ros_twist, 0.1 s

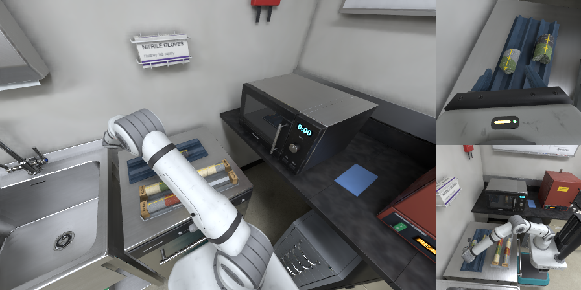R 709 122 90, 27 -66 -70, -93 -37 0, 74. Base. Camera -3 111 673, 65 -35 -67, -47 -88 0

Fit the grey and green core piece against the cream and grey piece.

twist: {linear: {x: 0.039, y: 0.022, z: -0.017}, angular: {x: -0.17, y: -0.03, z: -0.94}}
gripper: {position: 0.074}
cmd_vel: {linear: {x: 0.000, y: 0.000}, angular: {z: 0.00}}
